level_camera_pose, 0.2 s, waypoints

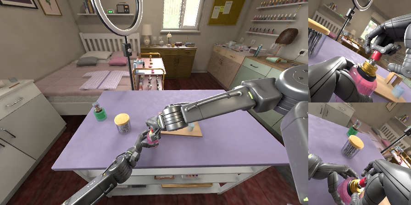R -6 411 288, -2 100 -2, -58 0 81, 27, tips 13 12 91, 13 67 91, 5 36 61, -8 33 56, -18 33 50. L 2 472 303, 91 23 35, 33 10 -94, 56, tips 12 -5 104, 16 -73 105, 3 -73 105, -11 -73 102, -24 -70 92. Base. Camera 521, 0 62 78, 100 0 0
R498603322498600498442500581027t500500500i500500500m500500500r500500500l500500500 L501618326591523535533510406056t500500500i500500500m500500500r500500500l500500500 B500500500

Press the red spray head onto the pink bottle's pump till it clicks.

R498606322495600504442494581027m500502508 L500618326591522534533510406042t503464493i501518499m501509498r501504500l501505501 B501500500
